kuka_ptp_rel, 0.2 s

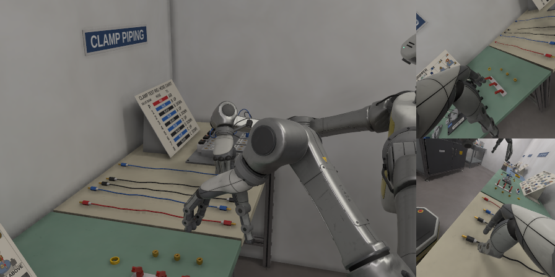R joints 63 24 -38 65 -89 91 127, 608 9 910, -17 -3 -99, -16 99 0, 12, tips 15 30 134, 16 71 135, 7 47 80, -11 43 71. L joints -12 70 48 135 81 -97 27, 403 529 1052, 0 0 -100, -100 0 0, 104, tips 9 10 133, 25 -112 135, 7 -113 135, -11 -113 131. Torso joints 649. Base. Camera 120 1146 1469, 43 -85 -32, -89 -45 -1

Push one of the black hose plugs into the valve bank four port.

R: PTP_REL {A1 -0.01, A2 -0.73, A3 -0.68, A4 -1.89, A5 0.20, A6 0.55, A7 -3.17}
R: GRIP(10.4)
R: SET_thumb({thumb_x 0.3, thumb_y 2.4, thumb_z 0.0})
R: SET_index({index_x 0.6, index_y -1.9, index_z 0.0})
L: PTP_REL {A1 0.01, A2 0.01, A3 -0.05, A4 -0.04, A5 -0.02, A6 0.02, A7 -0.02}
